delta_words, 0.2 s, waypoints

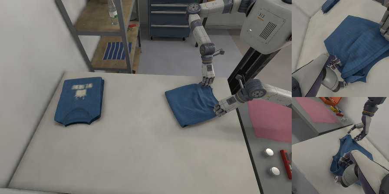R 404 806 642, 0 100 -1, 18 -1 -98, 38, tips 15 21 124, 21 73 126, 4 73 126, -13 74 122, -28 76 109. L 442 782 409, 20 98 3, 97 -20 16, 52, tips 15 -13 124, 21 -80 125, 4 -80 126, -13 -81 122, -27 -83 109. Base. Camera 1641, -2 84 54, 100 2 0

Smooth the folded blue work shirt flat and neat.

R left 1 down 2 tipaway 0 close 1t500500500i500500500m500500500r500500500l500501500 L right 1 down 1 near 1 tipaway 0 close 1t500500500r500500500l500500500 B500500500
